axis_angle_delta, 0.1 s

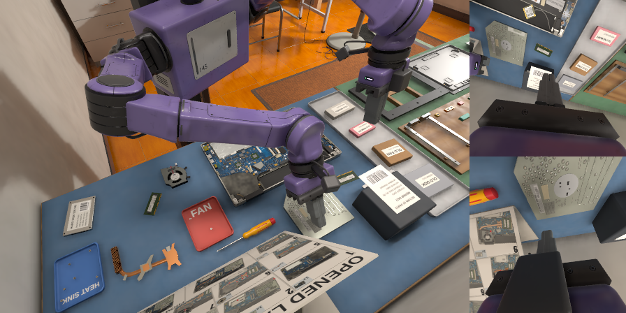R 662 -214 874, 53 -19 -83, 34 94 0, 0. L 629 16 1000, 21 -7 -98, 19 98 -3, 0. Base. Camera 698 -489 1390, -45 43 -78, 73 68 -4

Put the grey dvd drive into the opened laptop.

right position: -4.2 -2.8 -1.1; rotation: 0.36 0.93 0.00 9.0; gripper: 0.0
left position: 2.5 -5.2 -6.8; rotation: -0.11 -0.78 -0.61 8.1
base: 0.0 0.0 0.0
